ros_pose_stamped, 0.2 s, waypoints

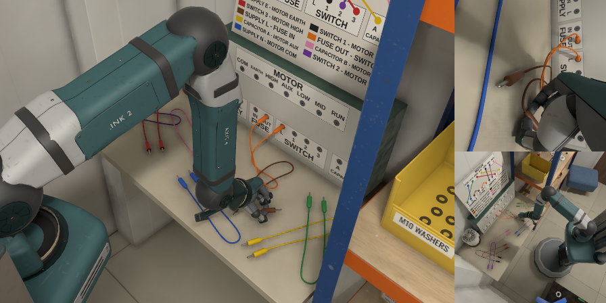R 485 -296 801, 5 -59 -81, 100 9 -1, 2, tips 18 33 106, 19 55 108, 6 45 63. Base. Camera -258 -393 1717, 69 19 -70, 27 -96 1
pose: {position: {x: 0.4849, y: -0.2959, z: 0.8009}, orientation: {x: 0.641, y: 0.702, z: -0.210, w: 0.226}}
gripper: {position: 0.0024}
thumb: {thumb_x: 0.0183, thumb_y: 0.0328, thumb_z: 0.1062}
index: {index_x: 0.0188, index_y: 0.0553, index_z: 0.1077}
middle: {middle_x: 0.0063, middle_y: 0.0451, middle_z: 0.0627}
base: {forward: 0.0000, left: 0.0000, turn_left: 0.000}

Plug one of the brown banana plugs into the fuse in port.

pose: {position: {x: 0.4846, y: -0.2956, z: 0.7986}, orientation: {x: 0.645, y: 0.701, z: -0.207, w: 0.223}}
gripper: {position: 0.0097}
thumb: {thumb_x: 0.0180, thumb_y: 0.0272, thumb_z: 0.1069}
index: {index_x: 0.0179, index_y: 0.0594, index_z: 0.1077}
middle: {middle_x: 0.0063, middle_y: 0.0452, middle_z: 0.0626}
base: {forward: 0.0008, left: 0.0000, turn_left: 0.000}
